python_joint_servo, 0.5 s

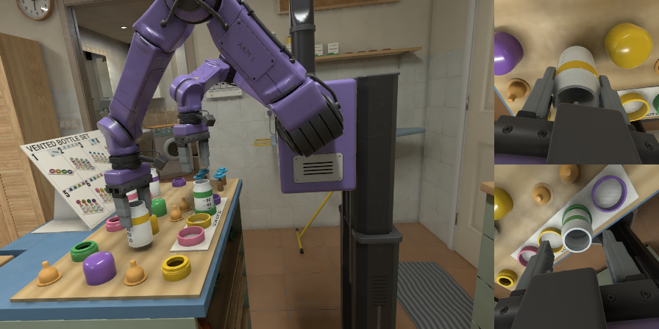R joints 130 21 69 114 98 86 -95, 370 -7 162, 0 0 -100, -49 -87 0, 66. L joints 149 11 17 110 -12 -52 23, 474 184 89, 0 0 -100, -32 -95 0, 54. Torso joints 730. Base. Camera 137 784 344, 10 -97 -23, -99 -8 -8
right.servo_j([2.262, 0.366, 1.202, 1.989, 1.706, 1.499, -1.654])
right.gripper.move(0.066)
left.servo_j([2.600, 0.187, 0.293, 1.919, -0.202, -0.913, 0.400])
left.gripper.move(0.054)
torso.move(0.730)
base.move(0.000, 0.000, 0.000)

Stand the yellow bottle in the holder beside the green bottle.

right.servo_j([2.270, 0.487, 1.051, 1.821, 1.679, 1.558, -1.955])
right.gripper.move(0.070)
left.servo_j([2.807, 0.145, 0.457, 2.119, -0.118, -0.952, 0.467])
left.gripper.move(0.044)
